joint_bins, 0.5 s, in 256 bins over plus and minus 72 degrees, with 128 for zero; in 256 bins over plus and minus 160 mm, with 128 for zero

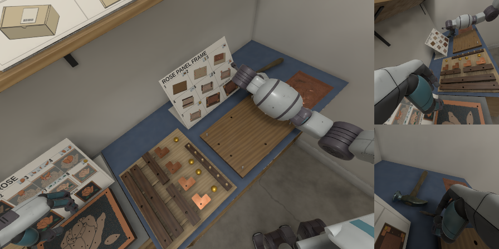R joints 57 -1 -35 80 -23 -115 111, 787 -53 830, 24 -1 -97, 7 -100 2, 0, tips 24 44 133, 27 68 135, 9 55 79. L joints 103 120 -83 96 128 -71 -65, 320 771 1110, 0 0 -100, -82 57 0, 36, tips 21 -30 153, 30 -87 154, 6 -86 154. Torso joints 491. Base. Camera 186 352 1607, 54 1 -84, -24 -96 -16

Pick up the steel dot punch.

128 121 142 133 117 128 81 0 129 131 126 129 125 127 128 128 128 128 128 128 128 128 128 128 77 128 128 128 128 128 128 128 128 128 128 128 128 128
